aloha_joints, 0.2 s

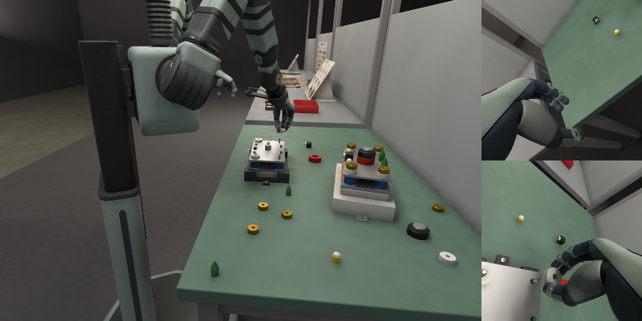R joints 153 -7 25 129 3 14 -5, 428 -29 970, 0 -1 -100, 88 47 0, 20, tips 13 23 104, 21 55 105, 6 56 105, -9 36 47. L joints 163 16 -54 127 -43 -14 -58, 373 389 1016, 0 -1 -100, -94 34 -1, 37, tips 12 -15 105, 20 -64 105, 5 -64 105, -8 -34 55. Torso joints 723. Base. Camera -75 -910 1248, 35 86 -37, 93 -37 1
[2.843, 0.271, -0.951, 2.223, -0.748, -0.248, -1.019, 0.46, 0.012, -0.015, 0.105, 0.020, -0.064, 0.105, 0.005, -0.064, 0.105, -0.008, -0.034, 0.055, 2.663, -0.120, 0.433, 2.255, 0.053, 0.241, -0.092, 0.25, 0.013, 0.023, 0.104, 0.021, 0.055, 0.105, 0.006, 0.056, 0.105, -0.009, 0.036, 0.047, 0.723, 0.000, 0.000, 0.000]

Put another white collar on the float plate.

[2.844, 0.270, -0.952, 2.223, -0.749, -0.249, -1.019, 0.46, 0.012, -0.014, 0.105, 0.020, -0.064, 0.105, 0.005, -0.064, 0.105, -0.008, -0.034, 0.054, 2.634, -0.100, 0.436, 2.267, 0.031, 0.273, -0.168, 0.07, 0.014, 0.033, 0.101, 0.019, 0.050, 0.103, 0.005, 0.051, 0.103, -0.008, 0.036, 0.046, 0.722, 0.000, 0.000, 0.000]
